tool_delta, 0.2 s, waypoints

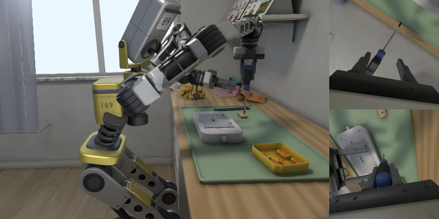R 332 151 1000, 0 100 0, 99 0 -11, 29. L 278 189 1019, 95 21 -24, 15 35 92, 70. Base. Camera 383, -1 27 96, 100 2 0

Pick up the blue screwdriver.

R489488492500500462471 L514522485497544435500 B500500500
